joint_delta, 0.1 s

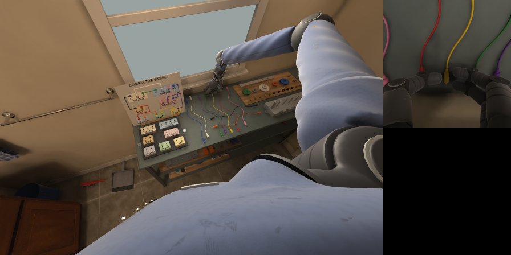R joints 86 45 -123 76 -46 0 36, 872 -474 879, 17 0 -99, 3 100 0, 20, tips 0 -22 159, 15 21 160, -15 21 160. Torso joints 933. Base. Head -19 58. Camera 123 -31 1733, 49 -17 -85, -33 -94 0

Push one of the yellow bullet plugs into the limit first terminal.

R495497501495504500499500t500500500i500500500m500500500 B500500500
